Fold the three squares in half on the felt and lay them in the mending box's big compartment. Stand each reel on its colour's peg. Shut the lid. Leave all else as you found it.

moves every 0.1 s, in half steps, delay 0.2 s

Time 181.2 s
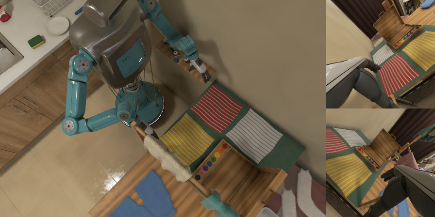C569 R468794330500600500577500437096t515488623i521606624m504606625e379765333 L538794415500600499422500563096t515512623i521394624m504394625e506797479

hold
E495510
E484535
E470568
E458593
E454601
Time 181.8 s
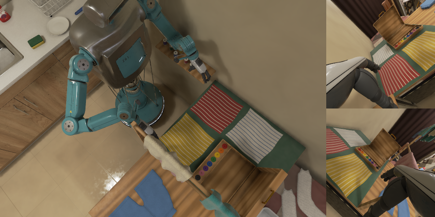C569 R468794330500600500577500437096t515488623i521606624m504606625e379765333 L538794415500600499422500563096t515512623i521394624m504394625e507797479

E460588
E474558
hold
hold
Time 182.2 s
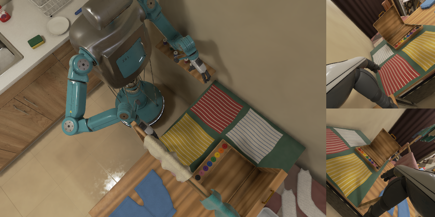C569 R468794330500600500577500437096t515488623i521606624m504606625e379765333 L538794415500600499422500563096t515512623i521394624m504394625e506797479

hold
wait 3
E501500
E514502
E540505
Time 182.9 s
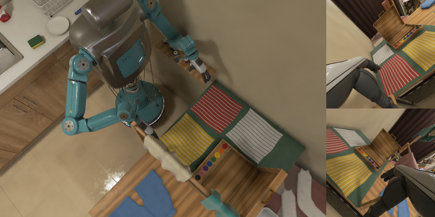C569 R468794330500600500577500437096t515488623i521606624m504606625e379765333 L538794415500600499422500563096t515512623i521394624m504394625e506797479

E574510
E605514
E627517
E637518
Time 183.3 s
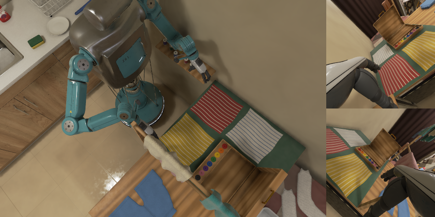C569 R468794330500600500577500437096t515488623i521606624m504606625e379765333 L538794415500600499422500563096t515512623i521394624m504394625e506797479

E635518
E619516
E591512
E556507
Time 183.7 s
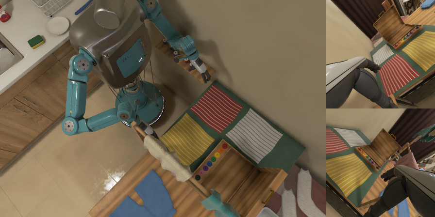C569 R468794330500600500577500437096t515488623i521606624m504606625e379765333 L538794415500600499422500563096t515512623i521394624m504394625e506797479

hold
hold
hold
hold
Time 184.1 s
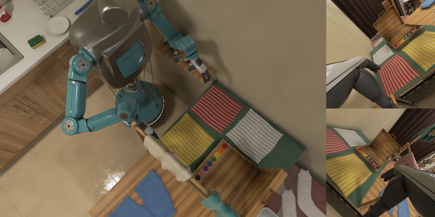C569 R468794330500600500577500437096t515488623i521606624m504606625e379765333 L538794415500600499422500563096t515512623i521394624m504394625e506797479

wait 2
E499500
E489496
E468488
E439477
E409466
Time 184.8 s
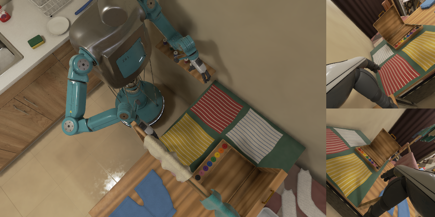C569 R468794330500600500577500437096t515488623i521606624m504606625e379765333 L538794415500600499422500563096t515512623i521394624m504394625e506797479

E383456
E362447
E346441
E338438
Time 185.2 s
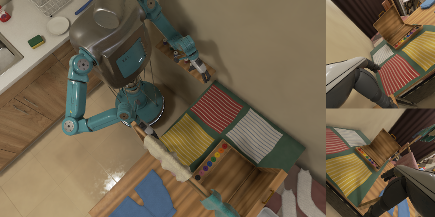C569 R468794330500600500577500437096t515488623i521606624m504606625e379765333 L538794415500600499422500563096t515512623i521394624m504394625e506797479

E337438
E344441
E358446
E378454
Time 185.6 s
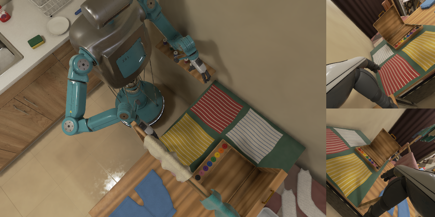C569 R468794330500600500577500437096t515488623i521606624m504606625e379765333 L538794415500600499422500563096t515512623i521394624m504394625e506797479

E404464
E435475
hold
hold
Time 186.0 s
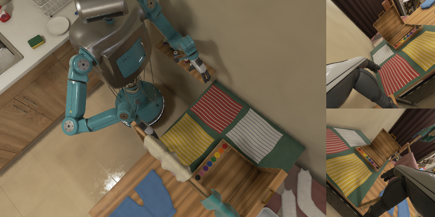C569 R468794330500600500577500437096t515488623i521606624m504606625e379765333 L538794415500600499422500563096t515512623i521394624m504394625e506797479

hold
hold
hold
hold
hold
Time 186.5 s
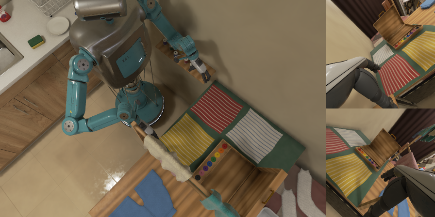C569 R468794330500600500577500437096t515488623i521606624m504606625e379765333 L538794415500600499422500563096t515512623i521394624m504394625e506797479

E505505
E525525
E557556
E590589
E614612
E623620
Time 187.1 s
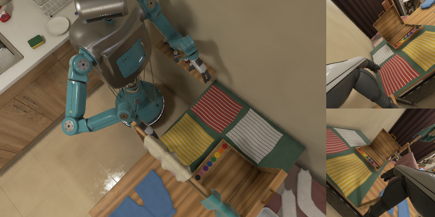C569 R468794330500600500577500437096t515488623i521606624m504606625e379765333 L538794415500600499422500563096t515512623i521394624m504394625e506797479

E613611
E588586
E552551
hold
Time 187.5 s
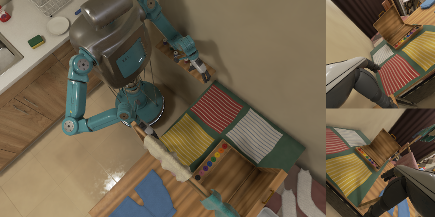C569 R468794330500600500577500437096t515488623i521606624m504606625e379765333 L538794415500600499422500563096t515512623i521394624m504394625e506797479

hold
hold
hold
hold
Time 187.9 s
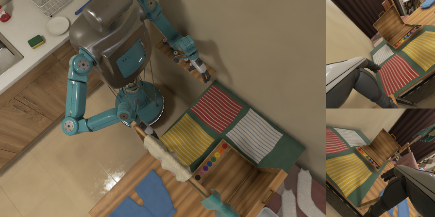C569 R468794330500600500577500437096t515488623i521606624m504606625e379765333 L538794415500600499422500563096t515512623i521394624m504394625e506797479

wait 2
R505502506503500497500
R515506519512502493500
R527508537526504487500
R539510556539506481500e515516506
R553508573552510479500e521518507
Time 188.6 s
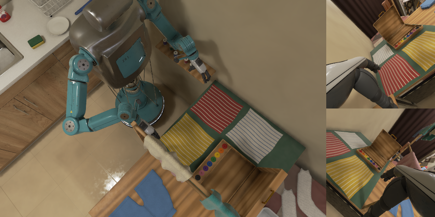C569 R472795336507599513576503435096t515488623i521606624m504606625e380767334 L538794415500600500422500563096t515512623i521394624m504394625e506797479

R563500591567514475500e527526512
R568490604581518473500e527534517
R572474612595524475500e530540522
R575454612611528478500e533544525
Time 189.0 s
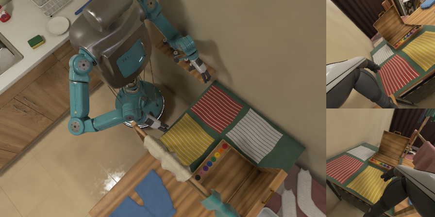C569 R487793358528576559571525434096t515488623i521606624m504606625e386772336 L538794415500600499422500563096t515512623i521394624m504394625e506797479

R574436605626530484500e535546531
R571420589637532492500e536548538
R570410565648532502500e537550542
R566410534656530508500e536550548
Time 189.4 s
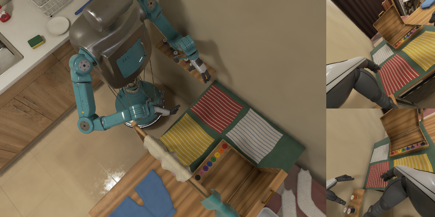C569 R502779378548509587564565458096t515488623i521606624m504606625e394782342 L538794415500600499422500563096t515512623i521394624m504394625e507797479

R564420503663526515500e535550554
R561438474668522521500e535548559
R558466454671516527500e533544563
R555498443671510527500e531540565
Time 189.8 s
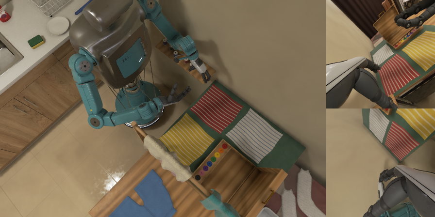C569 R517758378566433534554574539096t515488623i521606624m504606625e402792353 L538794415500600500422500563096t515512623i521394624m504394625e507797479

R550532441668506527500
R547560447662504526500
R541580462654502523500
R535594480644502520500
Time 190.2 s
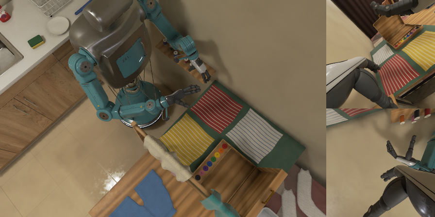C569 R529764362578459452550495586096t515488623i521606624m504606625e408800367 L538794415500600500422500563096t515512623i521394624m504394625e507797479

R527600496633504519500
R522596511619504517500e516512549
R518588522605504516500e514508540
R511576527588504511500e512506537
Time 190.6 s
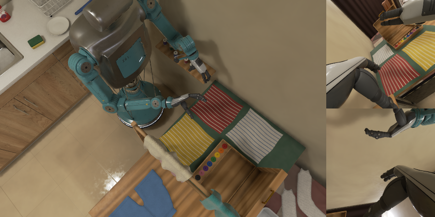C569 R535790361577534446558428537096t515488623i521606624m504606625e413804380 L538794415500600500422500563096t515512623i521394624m504394625e507797479

R507562528572506509500e509504531
R504546525553504509500e508502522
R502528519533502506500e506502513
R502514509515502503500
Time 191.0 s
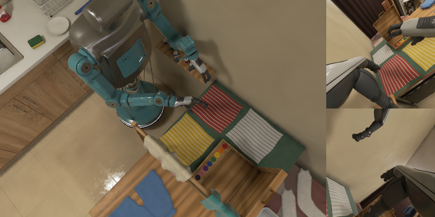C569 R537804367572561468564423498096t515488623i521606624m504606625e415805386 L538794415500600499422500563096t515512623i521394624m504394625e506797479

hold
R499500498500500500500
hold
R500500500
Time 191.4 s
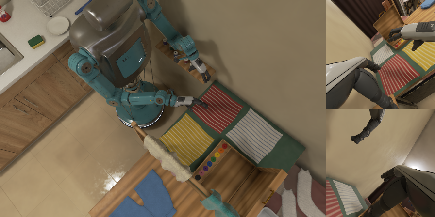C569 R537805368572563470564424494096t515488623i521606624m504606625e415805388 L538794415500600499422500563096t515512623i521394624m504394625e507797479

R497500497503502503500t500501500i500499500 L499504496t500498500i500501500m500501500
R488502489505504509500t500507502i500495501m500497500 L499510486t500492502i500505501m500503500e509494508
R481504482508506514500t500504501i500496501m500496500 L497514477499502498500t500497501i500504501m500504500e513492510
R478506479511508514500m500496500 L497516474t500499501m500504500e505498503
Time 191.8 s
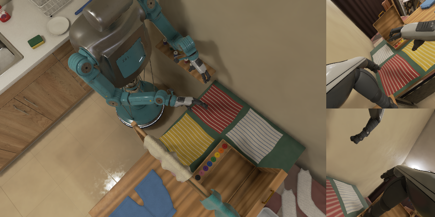C569 R535805367568567470567427491096t515491624i521602625m504605625e415805386 L538795413500600500422500563096t515508624i521398625m504396625e507797480

R479506481510508515500t500502500i500497500m500496500 L497516477t500498500i500503500m500504500
R479504481510508515500t500503501i500497501m500499500 L497516477499500498500t500495501i500504501m500501500
R479506481510508515500t500512502i500492501m500497500e495492468 L497516474497502497500t500499500i500501500m500502500
R479506481511508514500t500503500i500497500m500496500e493488457 L497516474t500498500i500502500
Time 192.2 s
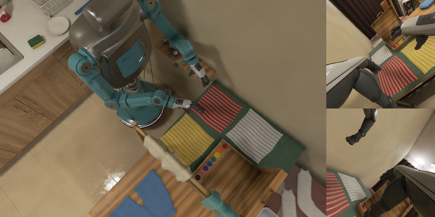C569 R530807362559576472574436481091t515494625i521599626m504601625e413804382 L537799408501600499423502564089t515505625i521402626m504399625e507796479

R482504484510506512500t500508501i500496501e496490463 L497512480t500486502i500509501m500506500e504498499
R491502492505504506500t500495498i500503499m500499500e498494481 L497506490t500498500i500502500m500503500e508496504
Rt500501500i500498500m500498500e501498494 Lt500491501i500505501m500504500
Rt500512500i500491500m500494500 Lt500506498i500496499m500499500
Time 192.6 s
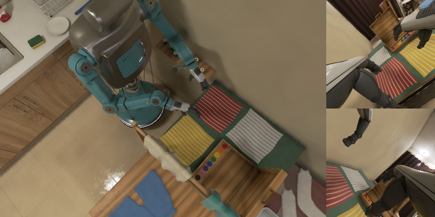C569 R527808360552581474577442475082t515500625i521595626m504598625e412802376 L536801404502600498423503564078t515498626i521406626m504404625e508796478

Rt500498499i500501499m500499500 Li500497499m500499500
Rt500495499i500504499 Lm500499500 B503500498
B514501490
B529501479
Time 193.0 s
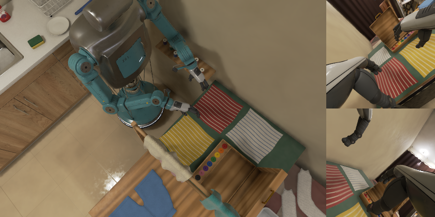C569 R527808360552581473577442475079t515501625i521594625m504595625e413802375 L536800404502600498424503564084t515502624i521404625m504403625e508796478

L506504495500500500500 B543501470
B551501465
B552501464
B547501468
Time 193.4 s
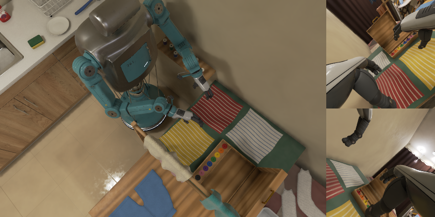C569 R533808337549581469574442467084t515497624i521596625m504596625e419802365 L547801380502600498430503572085t515503624i521403625m504403625e523796460

B537501475
B522501485
hold
R495496506
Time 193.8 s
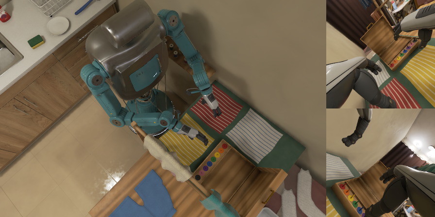C569 R536808320547581466572442462084t515497624i521596625m504596625e425802355 L553801362502600498435503576085t515503624i521403625m504403625e536796441

hold
hold
hold
hold
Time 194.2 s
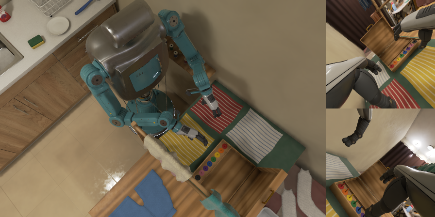C569 R535808322547581465572442463084t515497624i521596625m504596625e425802356 L552801364502600497435503576085t515503624i521403625m504403625e536796442

hold
R492514491506502505500t500501500i500499500e498492482 L499518486t500497500i500501500
R488528481512506514500t500507501i500495501m500498500e495484466 L501538472t500491501i500505501m500502500
R484534475515508516500t500502500i500497500e496480459 L502544464501502501500t500496500i500503500e501498496
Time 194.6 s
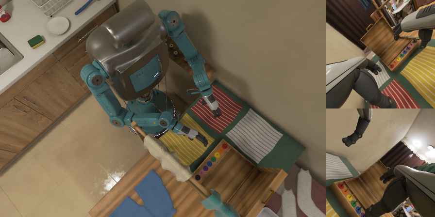C569 R535809321546582466573443461083t515498624i521596625m504596625e425802354 L552802363502600497435503576084t515502624i521404625m504403625e535796442

R484534475515508516500t500504500i500495500m500495500e498480460 L502542464t500495500i500505500m500505500e511492497
R486534477514506515500m500495500e500484470 L502542467m500505500e507494495
R486532477514506515500t500503500i500495500m500495500 L502544467t500495500i500504500m500505500e497498492
R483532477515506516500t500503500i500495500m500495500 L501544466500502500500i500505500m500505500e501496490
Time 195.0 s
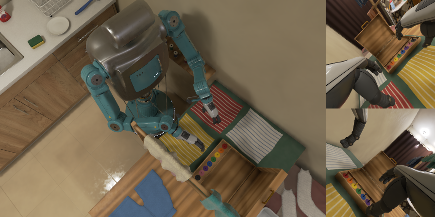C569 R531818316533591474576458451073t515503625i521590625m504591625e424798347 L552813354501600499436502576071t515495624i521409625m504408625e536795440

R485530478514506515500t500503500m500495500 L501540469i500505500m500505500e509490490
R491520486508504509500t500503500 L502524480t500494500m500502500e510492495
R497506495t500503500 L501508493t500486500i500507500m500504500
Rt500506500i500495500m500498500 Lt500501500i500501500m500501500
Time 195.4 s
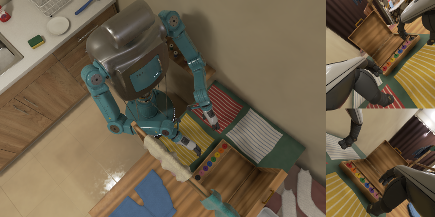C569 R528823312524595480578469445065t515506625i521586625m504586625e425796344 L552819349501600499436502577061t515490624i521415625m504413625e537794438

Rt500501500i500499500m500499500 Lt500504500i500499500m500501500
Rt500503500i500498500m500499500
Rt500499500i500503500m500501500 Lt500503500
R500504497501502501500i500502500
